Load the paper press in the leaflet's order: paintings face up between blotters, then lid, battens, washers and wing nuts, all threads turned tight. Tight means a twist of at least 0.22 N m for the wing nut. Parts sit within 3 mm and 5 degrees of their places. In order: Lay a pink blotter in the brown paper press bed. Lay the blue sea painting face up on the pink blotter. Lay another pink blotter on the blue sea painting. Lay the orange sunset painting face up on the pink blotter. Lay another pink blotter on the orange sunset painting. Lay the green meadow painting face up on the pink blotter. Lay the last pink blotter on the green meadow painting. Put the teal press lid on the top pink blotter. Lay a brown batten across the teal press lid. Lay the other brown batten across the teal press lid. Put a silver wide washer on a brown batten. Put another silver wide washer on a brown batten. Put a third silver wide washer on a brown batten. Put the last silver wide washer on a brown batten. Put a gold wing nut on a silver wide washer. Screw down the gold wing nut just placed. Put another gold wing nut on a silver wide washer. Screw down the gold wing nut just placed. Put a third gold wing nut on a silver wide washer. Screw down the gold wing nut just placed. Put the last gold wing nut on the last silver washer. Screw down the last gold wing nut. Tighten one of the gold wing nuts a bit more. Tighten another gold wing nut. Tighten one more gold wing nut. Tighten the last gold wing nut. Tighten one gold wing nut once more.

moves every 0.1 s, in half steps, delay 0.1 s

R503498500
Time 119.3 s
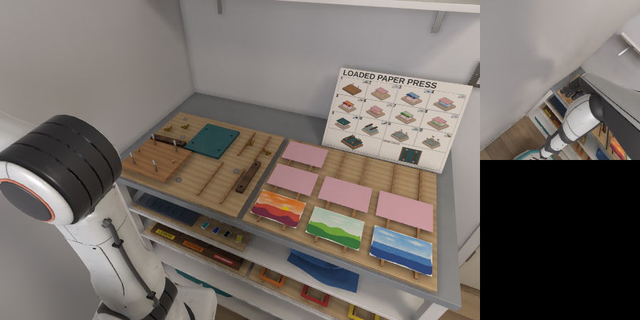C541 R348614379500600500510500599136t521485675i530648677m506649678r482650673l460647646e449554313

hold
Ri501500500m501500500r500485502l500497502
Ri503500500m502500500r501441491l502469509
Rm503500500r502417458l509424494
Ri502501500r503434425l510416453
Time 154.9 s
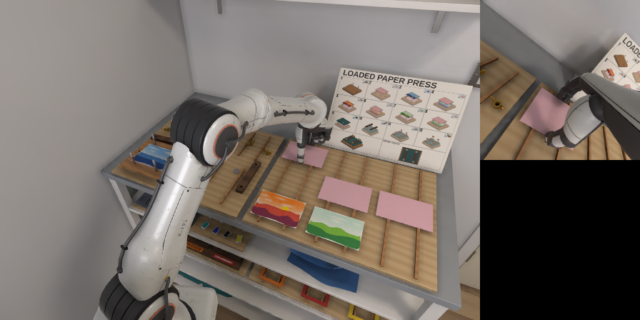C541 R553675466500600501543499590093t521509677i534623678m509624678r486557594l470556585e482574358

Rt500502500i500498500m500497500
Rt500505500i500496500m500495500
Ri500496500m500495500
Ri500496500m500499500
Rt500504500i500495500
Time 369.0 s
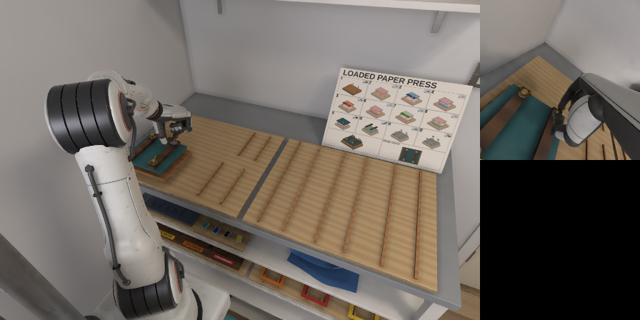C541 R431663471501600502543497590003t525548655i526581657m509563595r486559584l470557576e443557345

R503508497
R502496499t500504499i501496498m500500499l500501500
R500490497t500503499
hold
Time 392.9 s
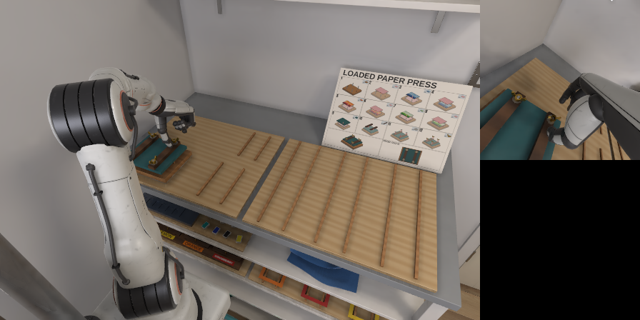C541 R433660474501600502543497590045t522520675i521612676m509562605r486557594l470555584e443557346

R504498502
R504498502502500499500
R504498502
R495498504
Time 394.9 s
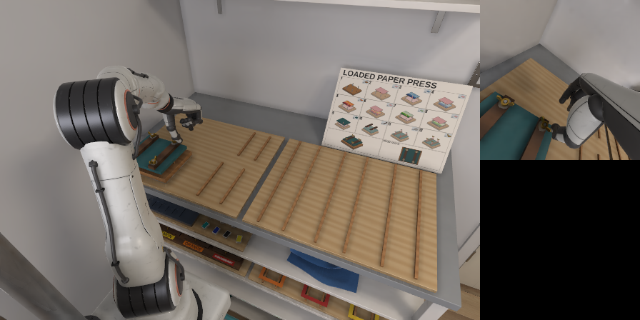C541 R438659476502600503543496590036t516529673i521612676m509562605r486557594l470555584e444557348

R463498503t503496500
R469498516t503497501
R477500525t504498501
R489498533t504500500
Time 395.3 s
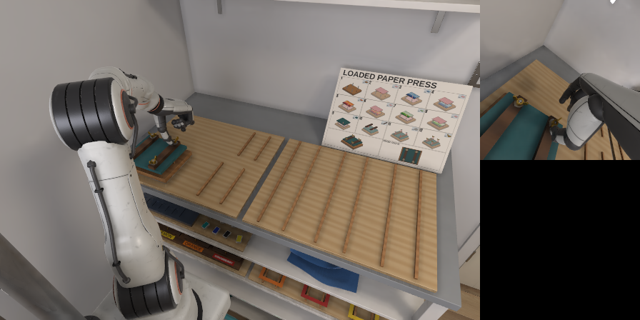C541 R431660477502600503543497590042t517524673i521612676m509562605r486557594l470555584e442558349

R505498536501500502500t505503500
R519496531t504504500
R533496522t502506500
R538498510t499506500
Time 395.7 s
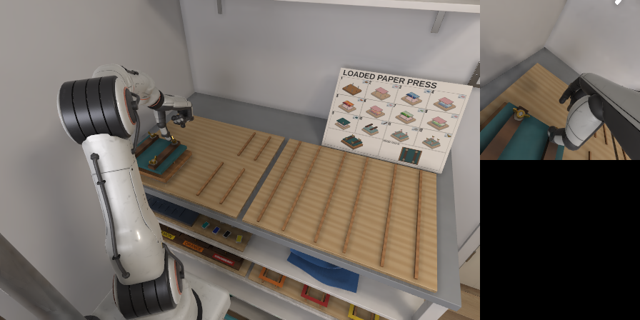C541 R430660484502600503543497590044t522521674i521612676m509562605r486557594l470555584e441560355

R540498494t497506499
R535498480t495505499
R525498468
R511500461t496499500
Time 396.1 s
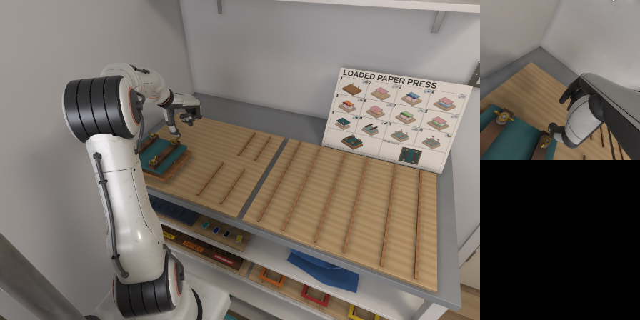C541 R438660484501600503543497590036t522529673i521612676m509562605r486557594l470555584e443559354

R499500459
R484500463t498496501
R471500472t498495501
R466500485t498494501
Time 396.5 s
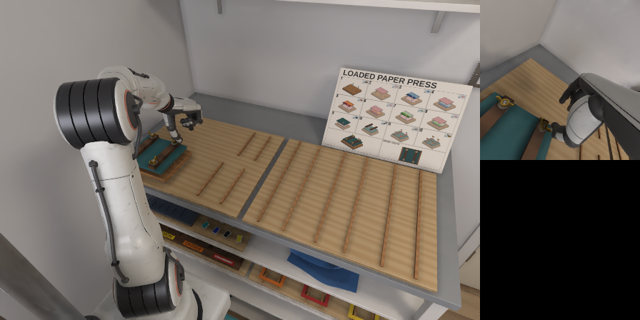C541 R438660477501600504543496590034t518531673i521612676m509562605r486557594l470555584e444557348

R463498500t499495501
R468498515
R476498527t502497500
R489498533t503500500
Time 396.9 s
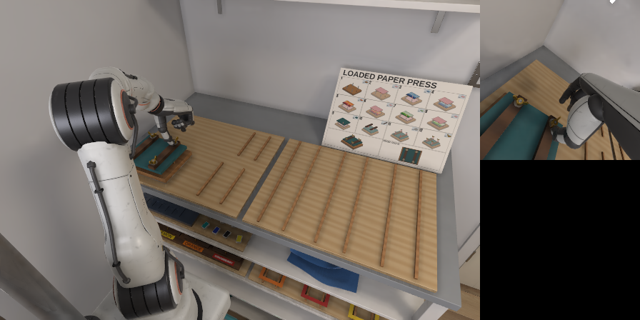C541 R431660476502600503543496590040t514525674i521612676m509562605r486557594l470555584e442558349

R503498537t503501500
R519496531t504505500
R532498525t503506499
R539496511t501508499
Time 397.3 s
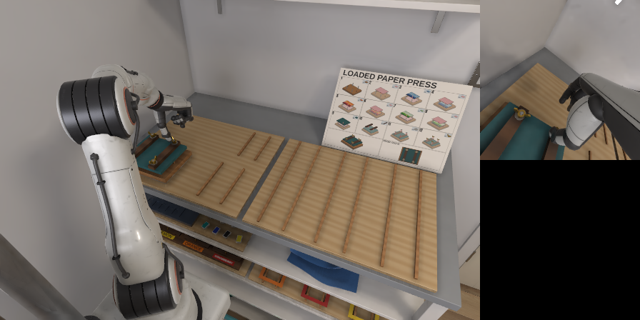C541 R430660484502600503543497590045t518521674i521612676m509562605r486557594l470555585e441560355

R541498496t499507499
R537496481t497506499
R528500468t498503499
R514498461t497500500
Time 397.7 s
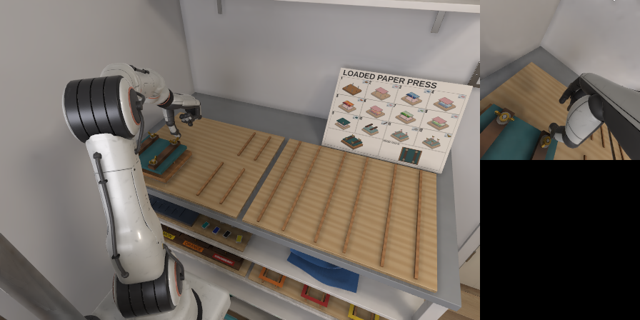C541 R438660484501600503543497590035t520530673i521612676m509562605r486557594l470555585e443559354

R500498460t498497500
R485498465t498495501
R472500471t498494501
R466500485t500493501
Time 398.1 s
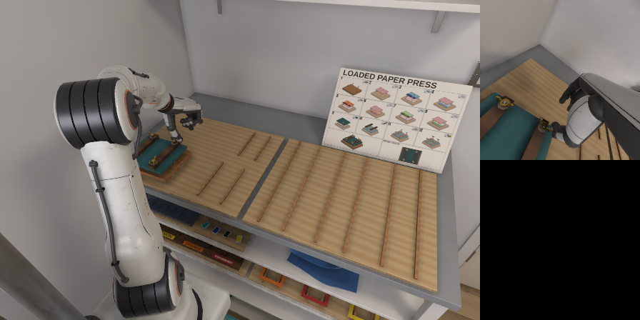C541 R438660477501600504543496590033t518532672i521612676m509562605r486557594l470555584e444557348

R465500499t501494501
R469498514t501495501
R474498525
R486498533t503498500
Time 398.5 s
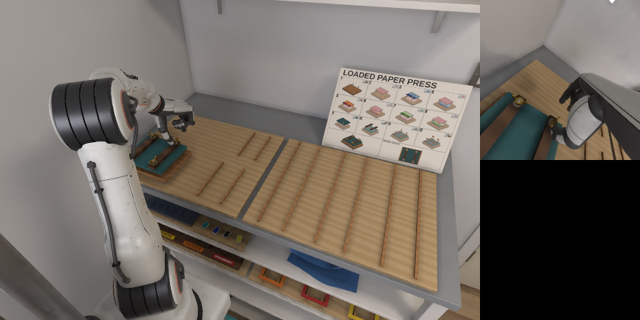C541 R431660476502600503543496590040t515525673i521612676m509562605r486557594l470555584e442557349

R503498537t504501500
R509498529t503504500
Rt503507500
R505496503t501510499
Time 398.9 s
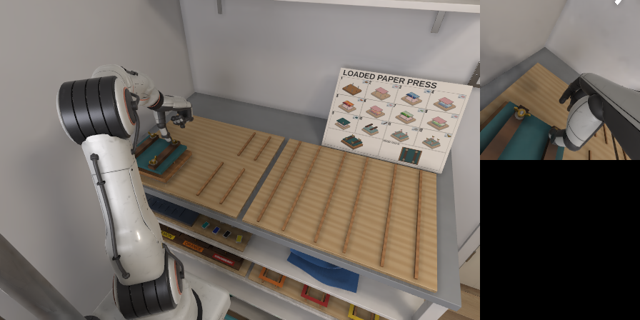C541 R429660483502600502543497590048t517517674i521612676m509562605r486557594l470555584e441560355

Rt502512499
Rt502514499
R504490502t502516498
R504478502
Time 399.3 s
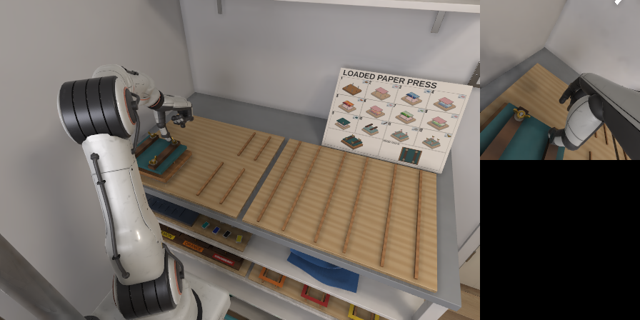C541 R430660483501600503543497590047t519519674i521612676m509562605r486557594l470555584e441560355

R504470502t501516498
R507472499t499511499
R503474492500496500500t498501500
R497472484500492500500t500489502
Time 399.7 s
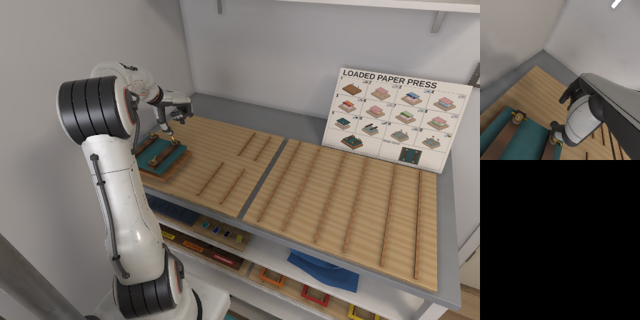C541 R430656484501600503543497590031t521534672i521612676m509562605r486557594l470555585e441559354

R492478470500484500500t501490499i500495490
R488492452500476500500t502498490i502489480
R484502442500470500500t502506481i502490483
R482506436500468500500t501504487i502490492
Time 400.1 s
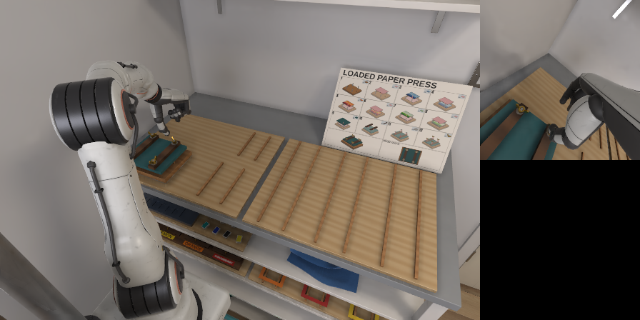C541 R428652478502600503532496595034t522527670i522604664m509562605r486557594l470555585e443557346

R482508436500466503500t501506492i501491499
R482512436500466503500t501510498i500495500
R483512438498468501500t499500500i500499499
R483512441498468501500t500500498i501497498m500500498r500500498l500500498
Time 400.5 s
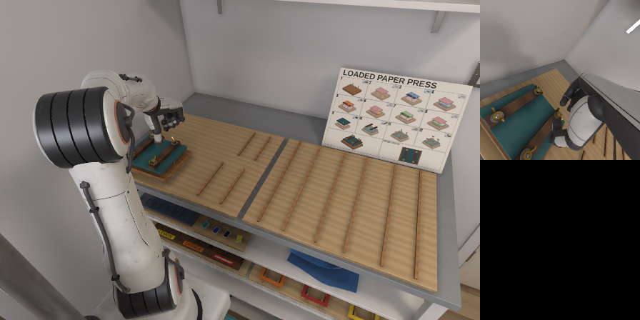C541 R424654465501600504507495600020t524536655i524593657m509562605r486557594l470555585e446554333

R485510444498470501500t500498499i500498500m500500501r500500501l500500501
R487510448498474501500t501506499i500499501m500500501r500500501l500500501
R486508454500476503500t501504500i500499500m500500501r500500501l500500501
R489508460500478503500t501507498i501495498m500500496r500501496l500501497
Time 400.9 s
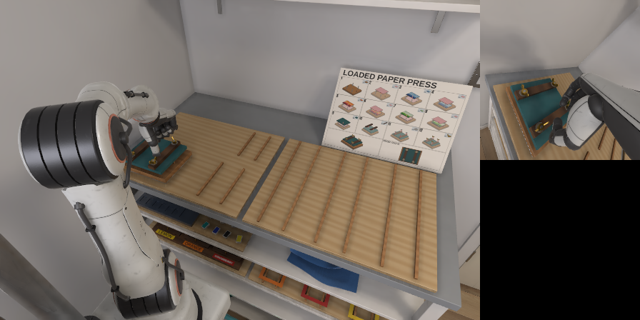C541 R420656452500600505485496599018t523537654i524592656m509561605r486557594l470555585e448554324

R491508465498482501500t500499500i500499500m500501500r499500500l501500500
R492508470498484501500t500502500i500498500m500501500r500500499l501500500
R494510478497488503500t500500501i499503501m500500502r500500502l500499502
R499518490l500500501
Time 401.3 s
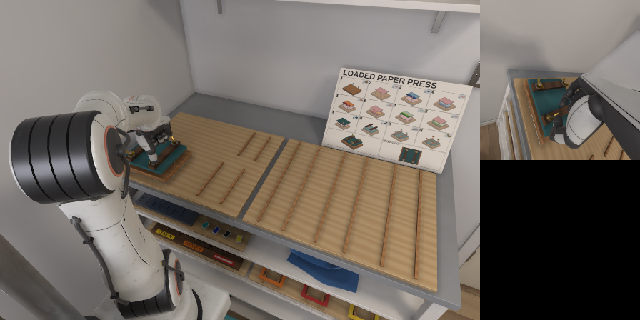C541 R418658445499600505470495595014t524541654i525590656m509562604r486557593l470556584e449554318

R502524496
R502522499
R502516499500500500500
R502514499
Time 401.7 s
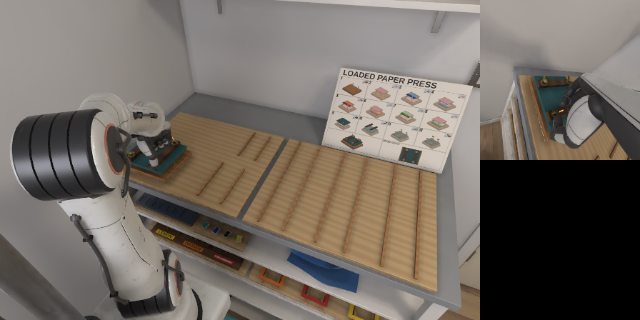C541 R417663444498600504468496595014t524542654i524592656m509562605r486557594l470556585e449554320

R502508499
hold
hold
Rt500503500i500497500
Rt500505500i500495500
